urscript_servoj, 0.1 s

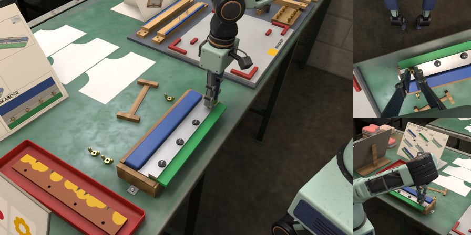R joints 53 59 74 118 -67 63 -141, 452 17 913, 0 1 -100, -28 96 1, 14. Torso joints 386. Base. Camera 12 571 1520, 51 -49 -70, -65 -75 5
servoj([0.9197, 1.0271, 1.2933, 2.0599, -1.1650, 1.1007, -2.4597])
rq_move(229)
set_torso([0.386])
set_base([0.000, 0.000, 0.0000])

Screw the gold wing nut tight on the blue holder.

servoj([0.8858, 0.9518, 1.2271, 2.0581, -1.1017, 1.0338, -1.9908])
rq_move(254)
